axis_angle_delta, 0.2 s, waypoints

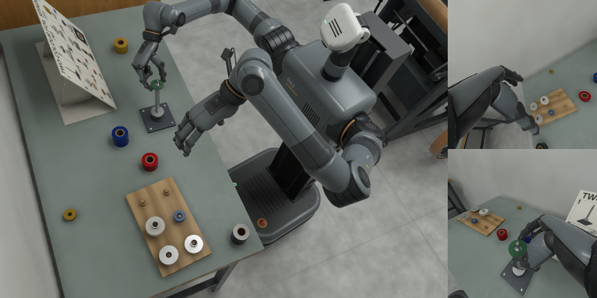R 463 -345 985, -11 54 -83, 99 11 -6, 25, tips 18 16 124, 26 71 125, 6 44 67, -13 42 60. L 534 13 1236, 0 0 -100, -100 0 0, 96, tips 17 13 122, 29 -106 123, 6 -107 125, -18 -107 121. Base. Camera 870 414 2058, -38 -35 -86, -82 55 14

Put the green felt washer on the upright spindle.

right position: -0.1 0.0 -4.2; gripper: 0.9; thumb: 0.1 0.5 0.0; index: 0.0 -0.4 -0.1; middle: 0.0 0.0 0.0; ring: 0.0 0.0 0.0
left position: 0.0 0.0 0.0
base: 0.0 0.0 0.0
